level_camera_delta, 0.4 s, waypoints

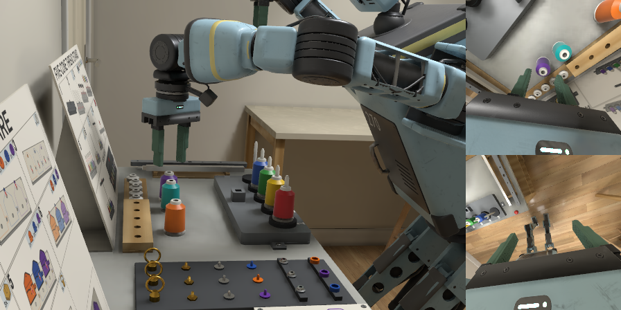R 70 47 1444, 0 100 0, -7 0 100, 110. L -106 293 1071, 0 100 0, -70 0 -71, 47. Base. Camera 383, 2 25 97, 100 -7 0

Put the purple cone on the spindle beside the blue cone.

R500500500 L500551500500501499500 B500500500
